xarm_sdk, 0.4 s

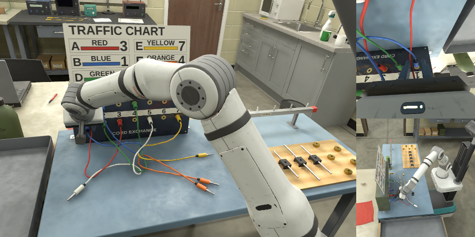R 665 373 964, 60 -4 -80, 7 100 0, 27. Base. Camera -108 362 1464, 79 -33 -52, -34 -94 8
arm.set_servo_cartesian([665.4, 373.0, 963.9, 180.0, 36.8, 175.8])
arm.set_gripper_position(209)
base.move(0.0, 0.0, 0.0)

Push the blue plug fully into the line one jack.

arm.set_servo_cartesian([672.3, 372.6, 956.3, 180.0, 36.9, 175.8])
base.move(0.1, 0.0, 0.0)
